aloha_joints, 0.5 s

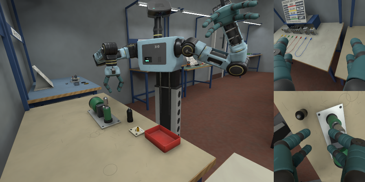R joints 79 24 -74 95 81 -102 105, 461 -50 207, 0 0 -100, 82 -58 0, 32, tips 19 -24 131, 19 24 131, -19 24 131, -19 -24 131. L joints -22 58 81 142 -110 87 -82, 375 455 482, 92 22 -34, 11 -95 -30, 112, tips 19 66 131, 19 -66 131, -19 -66 131, -19 66 131. Torso joints 724. Base. Camera 948 521 399, -74 -62 -27, -63 78 -6
[-0.390, 1.014, 1.410, 2.472, -1.914, 1.514, -1.440, 1.00, 0.019, 0.066, 0.131, 0.019, -0.066, 0.131, -0.019, -0.066, 0.131, -0.019, 0.066, 0.131, 1.378, 0.412, -1.298, 1.663, 1.412, -1.779, 1.826, 0.29, 0.019, -0.024, 0.131, 0.019, 0.024, 0.131, -0.019, 0.024, 0.131, -0.019, -0.024, 0.131, 0.724, 0.000, 0.000, 0.000]

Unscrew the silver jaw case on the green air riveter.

[-0.391, 1.009, 1.409, 2.474, -1.916, 1.512, -1.442, 1.00, 0.019, 0.066, 0.131, 0.019, -0.066, 0.131, -0.019, -0.066, 0.131, -0.019, 0.066, 0.131, 1.314, 0.473, -1.273, 1.616, 1.349, -1.758, 2.626, 0.29, 0.019, -0.024, 0.131, 0.019, 0.024, 0.131, -0.019, 0.025, 0.131, -0.019, -0.025, 0.131, 0.725, 0.000, 0.000, 0.000]
